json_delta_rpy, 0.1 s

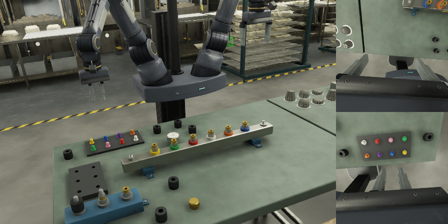R 304 -470 1026, 0 0 -100, 0 -100 0, 27. L 395 207 1185, 0 0 -100, 0 -100 0, 110. Base. Camera 1429 -552 1437, -86 29 -41, 34 94 -7

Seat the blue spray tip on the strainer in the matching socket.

{"right": {"position": {"x": 0.7, "y": -0.1, "z": -11.6}}}
